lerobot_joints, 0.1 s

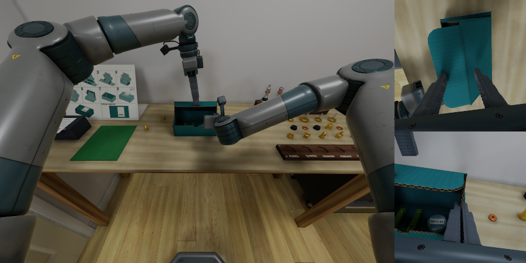R joints 106 26 -114 129 -154 89 115, 674 -91 97, 92 0 -40, 0 -100 -1, 2. L joints 113 13 -95 71 115 -90 -31, 669 4 190, 0 -14 -99, 100 2 0, 57. Torso joints 577. Base. Head 0 40. Camera 140 0 452, 76 0 -65, 0 -100 0
{"right_j1.pos": 106.2, "right_j2.pos": 26.5, "right_j3.pos": -114.4, "right_j4.pos": 129.4, "right_j5.pos": -153.9, "right_j6.pos": 89.4, "right_j7.pos": 114.6, "right_grip.pos": 2, "left_j1.pos": 112.9, "left_j2.pos": 13.2, "left_j3.pos": -95.4, "left_j4.pos": 70.8, "left_j5.pos": 115.3, "left_j6.pos": -90.4, "left_j7.pos": -30.9, "left_grip.pos": 45, "t1.pos": 577.2, "forward.pos": 0.0, "left.pos": 0.0, "turn_left.pos": 0.0, "pan.pos": -0.1, "tilt.pos": 40.2}

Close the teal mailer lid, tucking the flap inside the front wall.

{"right_j1.pos": 106.4, "right_j2.pos": 26.5, "right_j3.pos": -114.2, "right_j4.pos": 129.3, "right_j5.pos": -153.1, "right_j6.pos": 89.2, "right_j7.pos": 114.5, "right_grip.pos": 0, "left_j1.pos": 111.5, "left_j2.pos": 14.3, "left_j3.pos": -95.9, "left_j4.pos": 74.1, "left_j5.pos": 112.9, "left_j6.pos": -87.5, "left_j7.pos": -29.5, "left_grip.pos": 44, "t1.pos": 577.0, "forward.pos": -0.1, "left.pos": 0.0, "turn_left.pos": 0.0, "pan.pos": -0.1, "tilt.pos": 40.1}
